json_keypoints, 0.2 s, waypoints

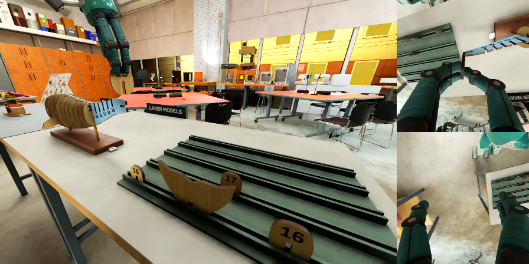R 291 -329 1332, 0 0 -100, 0 100 0, 126, tips 0 -75 146, 12 74 147, -12 74 147. L 338 451 1089, 15 -9 -98, 9 99 -8, 0, tips 0 8 145, 12 -9 146, -12 -9 146. Base. Head 41 20. Camera 178 61 1064, 71 62 -34, 66 -75 0
{"right": {"points": [290.8, -328.6, 1452.5, 291.3, -401.7, 1332.5, 291.4, -255.6, 1332.5], "thumb": [0.0, -74.9, 145.6], "index": [11.5, 73.6, 146.7], "middle": [-11.5, 73.6, 146.7]}, "left": {"points": [320.3, 461.8, 1207.3, 339.2, 460.9, 1088.4, 337.4, 441.0, 1090.0], "thumb": [0.0, 8.2, 144.6], "index": [11.5, -8.6, 146.1], "middle": [-11.5, -8.7, 146.0]}, "base": [0.0, 0.0, 0.000], "head": [0.719, 0.349]}

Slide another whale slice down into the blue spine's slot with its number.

{"right": {"points": [290.9, -328.6, 1452.6, 291.4, -401.8, 1332.7, 291.5, -255.7, 1332.5]}, "left": {"points": [308.2, 520.5, 1221.5, 326.4, 522.9, 1102.5, 327.3, 503.0, 1103.9], "thumb": [0.0, -16.0, 130.5], "index": [11.5, 10.3, 136.5], "middle": [-11.5, 9.1, 136.8]}, "base": [0.0, 0.1, 0.000], "head": [0.718, 0.349]}
